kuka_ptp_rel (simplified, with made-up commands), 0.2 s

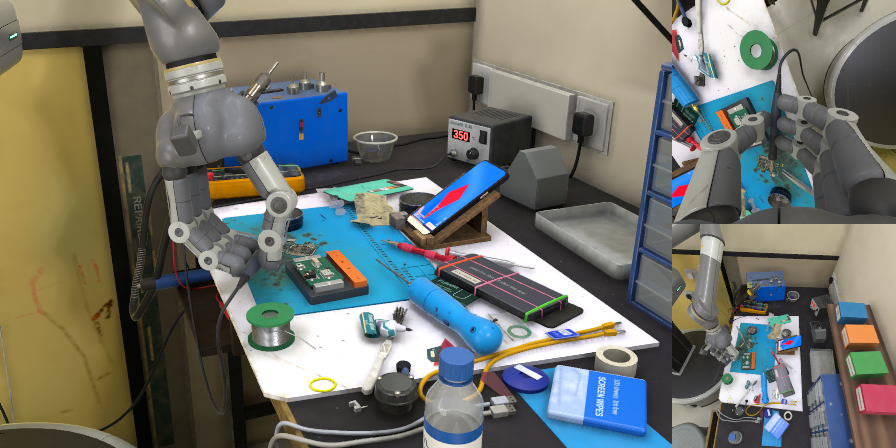R joints -60 75 -67 144 -52 -62 -57, 408 -86 51, 18 -18 -97, -94 26 -22, 6, tips 0 -29 180, 30 0 172, 0 1 171, -30 -1 170. Torso joints 678. Base. Camera 402 -833 381, 13 92 -37, 99 -15 -1

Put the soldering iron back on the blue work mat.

PTP_REL {A1 2.63, A2 1.55, A3 2.08, A4 0.35, A5 7.71, A6 -3.99, A7 -8.80}
GRIP(0.4)
